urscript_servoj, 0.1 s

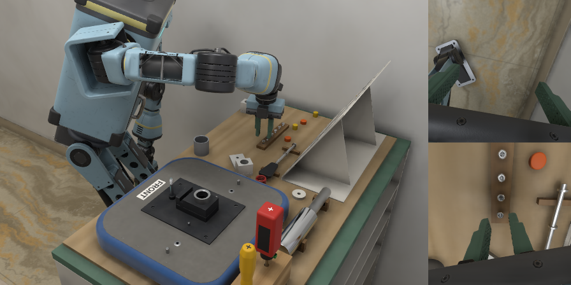R joints 122 30 -115 100 -85 68 -7, 488 -139 904, 1 1 -100, 96 -27 1, 27. L joints 21 10 -118 22 -4 -17 92, -24 279 340, -4 9 -100, 50 87 6, 110. Torso joints 447. Base. Camera 417 -1365 1648, -6 84 -54, 100 7 0
servoj([2.1209, 0.5214, -2.0133, 1.7521, -1.4872, 1.1875, -0.1172]) # right
rq_move(193) # right
servoj([0.3636, 0.1778, -2.0612, 0.3869, -0.0619, -0.2974, 1.5978]) # left
rq_move(0) # left
set_torso([0.447])
set_base([0.000, 0.000, 0.0000])

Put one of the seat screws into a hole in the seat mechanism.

servoj([2.1154, 0.5190, -2.0153, 1.7501, -1.4921, 1.1835, -0.1156]) # right
set_base([0.000, 0.000, -0.0001])
